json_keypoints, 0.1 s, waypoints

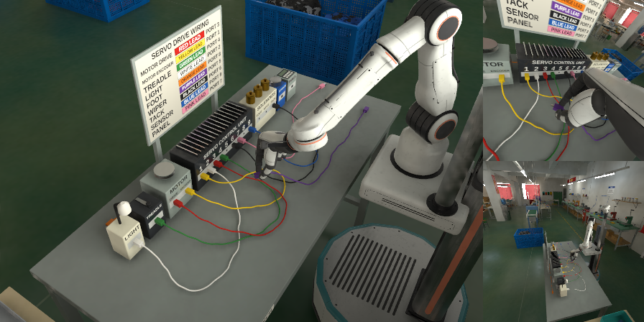R 470 333 123, 18 18 -97, 75 -66 1, 1, tips 21 51 176, 23 82 178, 10 64 89, -15 61 79, -32 60 72. Base. Camera -27 1218 1095, 40 -62 -67, -85 -53 -1
{"arm": {"points": [448.2, 311.3, 239.5, 461.8, 340.1, 123.3, 477.3, 326.5, 123.6], "thumb": [20.8, 50.7, 176.4], "index": [22.5, 81.7, 178.0], "middle": [9.6, 63.6, 88.9], "ring": [-14.7, 61.3, 79.5], "little": [-31.5, 59.8, 72.1]}, "base": [0.0, 0.0, 0.000]}

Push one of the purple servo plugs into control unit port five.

{"arm": {"points": [475.5, 298.9, 233.7, 493.9, 324.2, 117.4, 506.9, 308.4, 117.8], "thumb": [23.9, 71.7, 169.4], "index": [26.6, 61.3, 170.1], "middle": [9.5, 63.3, 88.9], "ring": [-15.1, 61.7, 79.3], "little": [-30.4, 58.8, 72.6]}, "base": [0.1, -0.6, 0.000]}
